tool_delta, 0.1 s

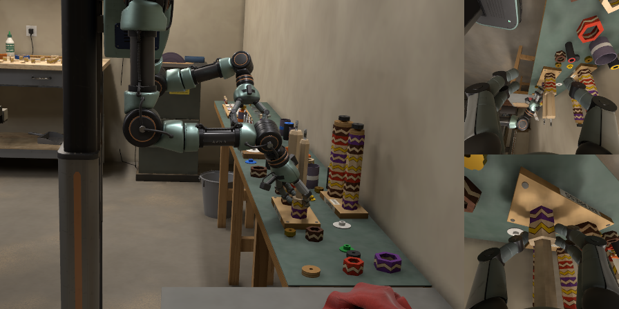R 211 526 1626, 45 82 34, -60 -1 80, 37, tips 0 -27 145, 12 27 146, -12 27 146. L 81 400 2003, 15 82 -56, 97 0 26, 72, tips 0 45 145, 12 -44 147, -12 -44 147. Base. Camera 594, 1 24 97, 100 -5 0

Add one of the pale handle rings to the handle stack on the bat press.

R505499487500500500505t500497500i500503500m500503500 L500501500500500500501t500500500i500499500m500500500 B500500500
